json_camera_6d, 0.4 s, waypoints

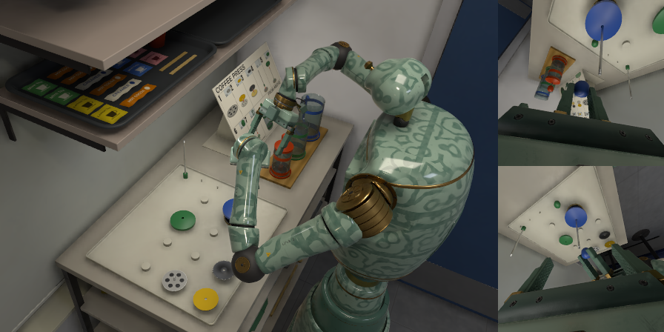R 50 -75 1385, -42 85 31, 69 52 -50, 110. L 4 -9 1375, 0 15 99, -99 -10 2, 25. Base. Camera 1165, 6 -75 -66
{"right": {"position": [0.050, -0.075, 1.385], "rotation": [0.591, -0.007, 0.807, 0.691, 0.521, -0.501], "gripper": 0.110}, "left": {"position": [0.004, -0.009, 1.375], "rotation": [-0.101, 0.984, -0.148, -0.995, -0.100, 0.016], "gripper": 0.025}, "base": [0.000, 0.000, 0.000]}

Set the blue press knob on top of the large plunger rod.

{"right": {"position": [0.050, -0.076, 1.385], "rotation": [0.591, -0.007, 0.807, 0.691, 0.521, -0.502], "gripper": 0.110}, "left": {"position": [-0.026, -0.003, 1.378], "rotation": [0.025, 0.990, -0.140, -0.994, 0.009, -0.111], "gripper": 0.020}, "base": [0.000, 0.000, 0.000]}
